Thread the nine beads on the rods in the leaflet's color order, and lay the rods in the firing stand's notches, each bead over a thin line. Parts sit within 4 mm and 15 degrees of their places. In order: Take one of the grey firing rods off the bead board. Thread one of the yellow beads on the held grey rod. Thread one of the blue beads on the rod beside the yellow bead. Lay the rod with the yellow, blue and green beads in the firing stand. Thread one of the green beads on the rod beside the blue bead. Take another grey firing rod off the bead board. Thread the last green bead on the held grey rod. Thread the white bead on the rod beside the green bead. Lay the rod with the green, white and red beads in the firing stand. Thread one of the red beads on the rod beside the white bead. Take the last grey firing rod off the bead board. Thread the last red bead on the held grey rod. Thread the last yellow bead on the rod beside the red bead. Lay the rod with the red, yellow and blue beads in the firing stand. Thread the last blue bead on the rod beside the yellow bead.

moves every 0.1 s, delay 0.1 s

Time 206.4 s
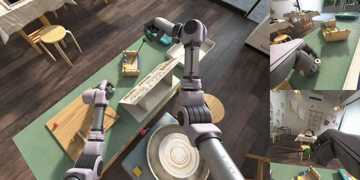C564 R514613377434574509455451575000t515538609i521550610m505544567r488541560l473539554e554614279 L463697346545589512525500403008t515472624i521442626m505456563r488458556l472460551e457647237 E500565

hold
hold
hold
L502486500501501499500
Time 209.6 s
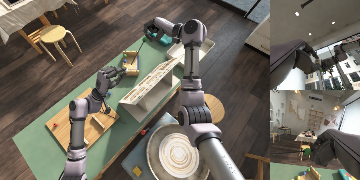C564 R514613377434574509455451575000t515538609i521550610m505544567r488541560l473539554e554614279 L488615329577495563514599491009t516472624i521442626m505455562r488457556l472460551e442652220 E500565

hold
hold
hold
L500500500t501488497
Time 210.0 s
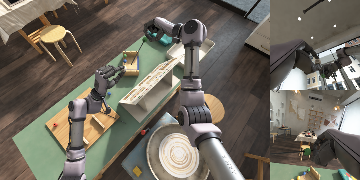C564 R514613377434574509455451575000t515538609i521550610m505544567r488541560l473539554e554614279 L487612329577492564516598493009t516472624i521442626m505455562r488457556l472460551e442652220 E500565

hold
L508500500501500499500
L518500501503500499500
L520500505503500499500
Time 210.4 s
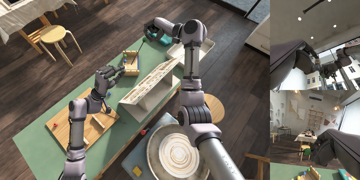C564 R514613377434574509455451575000t515538609i521550610m505544567r488541560l473539554e554614279 L488612328577491564517598494009t515472624i521442626m505455562r488457556l472460551e443652220 E500565

L513499510
L507499512
L505500512
L505500512
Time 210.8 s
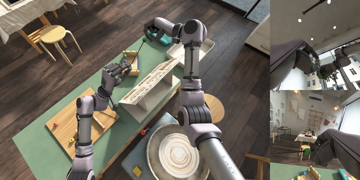C564 R514613377434574509455451575000t515538609i521550610m505544567r488541560l473539554e554614279 L494612332577488563518598497009t515472624i521442626m505455562r488457556l472460551e450651224 E500565

L505500512
L503500508
L501500503
hold
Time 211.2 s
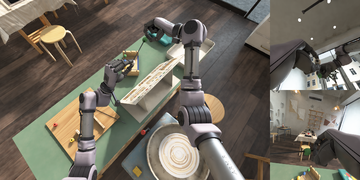C564 R514613377434574509455451575000t515538609i521550610m505544567r488541560l473539554e554614279 L496612337577489563517598497009t515472624i521442626m505455562r488457556l472460551e452650228 E500565

hold
hold
L504500510502500499500
L509501520504499498500
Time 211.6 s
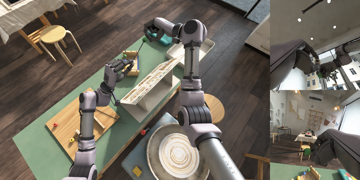C564 R514613377434574509455451575000t515538609i521550610m505544567r488541560l473539554e554614279 L496612337577489563517598497009t515472624i521442626m505455562r488457556l472460551e452650228 E500565

L512500528506499497500
L513500529507500497500
L513501530507500498500
L512501530506500498500
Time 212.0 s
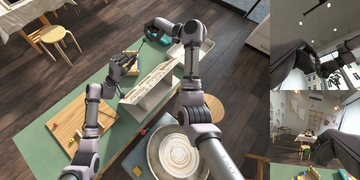C564 R514613377434574509455451575000t515538609i521550610m505544567r488541560l473539554e554614279 L501612348576479562522597506009t515472624i521442626m505455562r488457556l472460551e454643246 E500565

L511501526505500498500
L509500521504500498500
L505500512
hold
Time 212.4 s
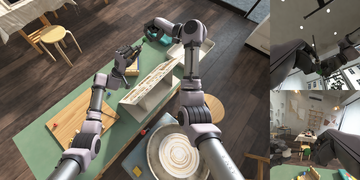C564 R514613377434574509455451575000t515538609i521550610m505544567r488541560l473539554e554614279 L505612358575473561525596513009t515472624i521442626m505455562r488457556l472460551e455634259 E500565

hold
hold
hold
Rt502503498i500497498
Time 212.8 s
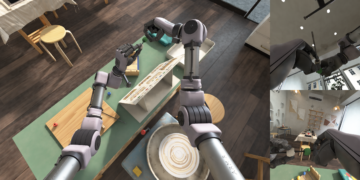C564 R514613377434574509455451575000t515538609i521550610m505544567r488541560l473539554e554614279 L505612359575473561524596513009t515472624i521442626m505455562r488457556l472460551e455634259 E500565

Rt501501500i500499500
Rt500499500i500501500
hold
Rt500499500i500501500
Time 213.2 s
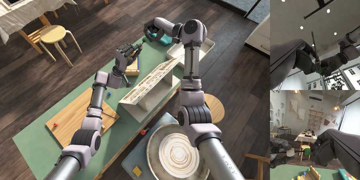C564 R514613377434574509455451575000t515538609i521551610m505544567r488541560l473539554e554614279 L505612359575473561524596513009t515472624i521442626m505455562r488457556l472460551e455634259 E500565

Rt500498500i500502500
Rt500496500i500504500 L500500500501500500500
Rt500493500i501509500m500500503r500500502l500499502
Rt501495500m500500505r500499504l500499504
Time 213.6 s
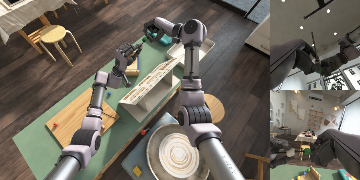C564 R514613377434574509455451575000t515536609i521553610m505544567r488541560l473539554e554614279 L505612359575473561524596513009t515472624i521442626m505455562r488457556l472460551e455634259 E500565

Rt500498500m500500506r500499505l500499504
Rt500501500l500500503
Rr500500502l500500502
R501499500m500500501r500500501
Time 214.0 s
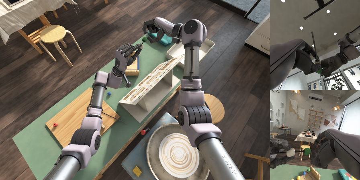C564 R514613377434574509455451575005t515532609i522561610m505544573r489540565l473538558e554614279 L505612359575473561524596514009t515472624i521442626m505455562r488457556l472460551e455634260 E500565

R504495498m500500501r500500501l500500501
R507491495
R504490488
R498493482
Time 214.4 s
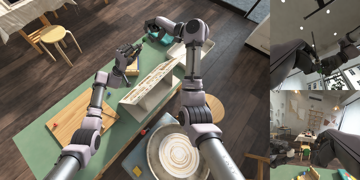C564 R516611376434574509455451575005t515532609i522561610m505544574r489540566l473538559e555615279 L505612359575473561524596514009t515472624i521442626m505455562r488457556l472460551e455634260 E500565

R492497477
R489500477
R489505485
R489508493
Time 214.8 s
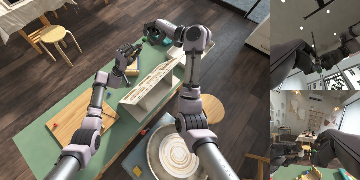C564 R513609366434574509455451575005t515532609i522561610m505544574r489540566l473538559e551622272 L505612359575473560524596514009t515472624i521442626m505455562r488457556l472460551e455634260 E500565

R491509500
R493508502
R496505502
hold
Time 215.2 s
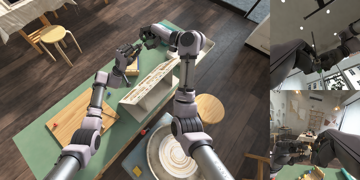C564 R509613366434574509455451575005t515532609i522561610m505544574r489540566l473538559e549623272 L505612359575473561524596514009t515472624i521442626m505455562r488457556l472460551e455634260 E500565

hold
hold
Ri500499500
Rt500504500i499496500
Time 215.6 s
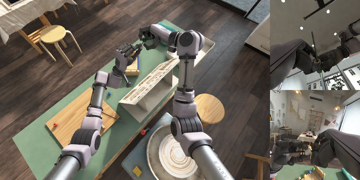C564 R509613366434574509455451575005t515532609i522561610m505544574r489540566l473538559e549623272 L505612359575473561524596514009t515472624i521442626m505455562r488457556l472460551e455634260 E500565

Rt500505500i499495500
Ri499495500
Rt500504500i499495500
Ri499495500
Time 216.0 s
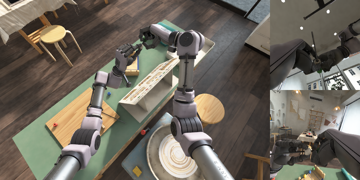C564 R509613366434574509455451575000t515537609i522555610m505544574r489540566l473538559e549623272 L505612359575473561524596514009t515472624i521442626m505455562r488457556l472460551e455634260 E500565

Rt500504499i499495499
Rt501504499
Rt501502498i500497498
Rt501504497i500496497m500500498r500500498l500500498
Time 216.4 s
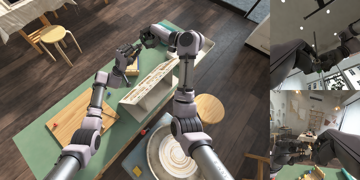C564 R509613366434574509455451575000t515539609i521552610m505544574r489540566l473538559e549623272 L505612359575473561524596514009t515472624i521442626m505455562r488457556l472460551e455634260 E500565

Rm500500497r500500497
Rt501505498i500496498m500500497l500500497
Rm500500497r500501498
Rr500501498l500501498
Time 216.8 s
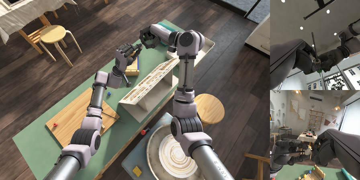C564 R509613366434574509455451575000t515539608i521551609m505544571r489540563l473538557e549623272 L505612359575473561524596514009t515472624i521442626m505455562r488457556l472460551e455634260 E500565

hold
hold
Rl500500501
Rr500500501
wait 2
R501501500497500501500 Lt501491498i499507498
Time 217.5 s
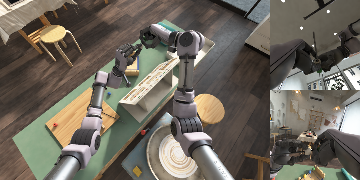C564 R509613366434574509455451575000t515539608i521551610m505544569r489541562l473538556e549623272 L505612359575473561524596514009t515472624i521442626m505455562r488457556l472460551e455634260 E500565

R501501500495500502500 L499500500t501497499i500502499
L499501501t500501500i500499500
hold
L500501500t500501500
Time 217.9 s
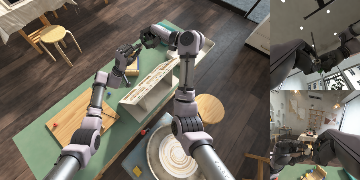C564 R509613366432574505456454577000t515539609i521551610m505544569r489541562l473538556e549623272 L505612359575473560524596514011t515473624i522440626m505455562r488457556l472460551e455634260 E500565

R500500500 Lt500501500i500499500
L500501500t500504500i500497500
L498501501t500507500i501490499m500501504r500501503l500501503
L496502502t500509500i501487499m500502507r500502506l500501504
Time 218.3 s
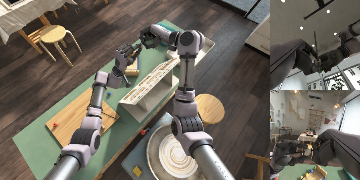C564 R509613366433574506456454577000t515539609i521551610m505544569r489541562l473538556e550623272 L505612359575473561524596514014t515475624i522438626m505455562r488457556l472460551e455634260 E500565

L492502503t500511500i501487500m500501508r500503507l500501504
L482504505499500500500t500511500i501488500m500501507r500502506l500501504
L471507508497501502500t500512500i501489500m500500505r500501504l500501504
L461511512493503505500t500507500r500500503l500501503
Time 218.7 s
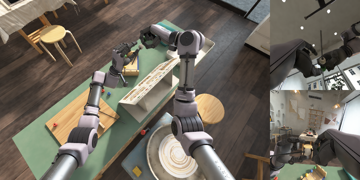C564 R509613366433574506456454577000t515539609i521551610m505544569r489541562l473538556e549623272 L500614360575473561524596512033t515488624i523422625m505457571r489460564l473461556e452633261 E500565

L457512515488505508500t500503500m500500502l500501502
L454511517484504509500t500499500
L456509516483502509500t500498500
R500500500501500500500 L455507514483500508500
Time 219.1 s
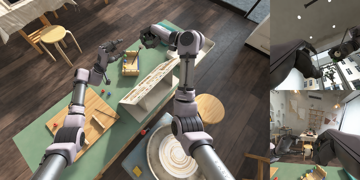C564 R509613366432574506456454577000t515539609i521551610m505544569r489541562l473538556e550623272 L480620367581496559512599490040t515492624i524417625m505457574r489460566l473462559e437633260 E500565

R500499500502500499500 L452505513482498508500
R499499500500500499500 L450504511482496507500
R500499500498500500500 L450502509482494506500
L452501506482494505500
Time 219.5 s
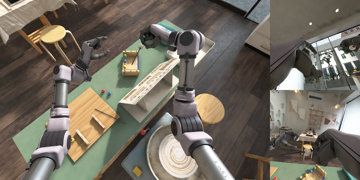C564 R509613366433574506455453576000t515539609i521551610m505544569r489541562l473538556e549623272 L462622371578517560504595468040t515491624i524417625m505457574r489460566l473462559e427633257 E500565

L454502502482493505500
L460505497482493505500
L469509493482494505500
L480516490482495505500
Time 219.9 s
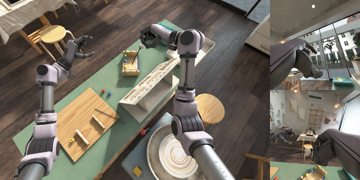C564 R509613366433574505456454577000t515539609i521551610m505544569r489541562l473538556e549622272 L442625371570541559501582442040t515491624i524417625m505457574r489460566l473462559e416634250 E500565

L489522488482496505500
L497529486481497505500
L502533485481498505500
L505536485481498505500
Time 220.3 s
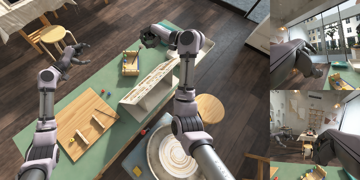C564 R509613366433574505456454577000t515539609i521551610m505544569r489541562l473538556e549622272 L439637365564560548499563423040t515491624i524417625m505457574r489460566l473462559e418638244 E500565

L507537484481497505500
L507538483481497506500
L508539482481497506500
L507538482482497505500
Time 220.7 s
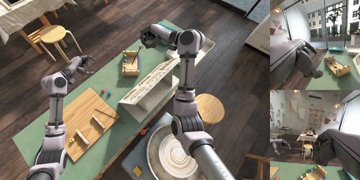C564 R509613366433574505456454577000t515539609i521551610m505544569r489541562l473538556e549622272 L441653357558575532499540408040t515491624i524417625m505457574r489460566l473462559e425643241 E500565

L507538480481496505500
L506536479482495505500
L506538478482495505500
L505542478483495505500
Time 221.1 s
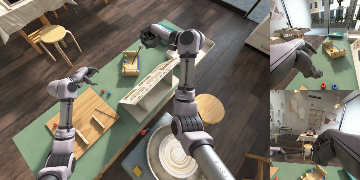C564 R509613366433574505456454577000t515539609i521551610m505544569r489541562l473538556e549622272 L444670348551585515504515401040t515491624i524417625m505457574r489460566l473462559e432646237 E500565

L503544480485495505500
L502539487490496503500
L501530494
L500516499499500501500
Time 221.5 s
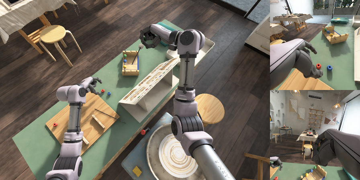C564 R509613366433574505456454577000t515539609i521551610m505544569r489541562l473538556e549622272 L445686341547588504509500400040t515491624i524417625m505457574r489460566l473462559e437647235 E500565

R499500500
L500500500
hold
L500502500i500502500
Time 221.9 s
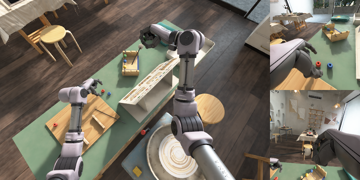C564 R509613366433574505456454577000t515539609i521551610m505544569r489541562l473538556e549622272 L445687341547588504508500400040t515491624i524417625m505457574r489460566l473462559e438648235 E500565

L501511504t500496500i499506500
L502520507t500492500i499509500
L502523506t500489500i499511500
L501520502t500490500i499511500
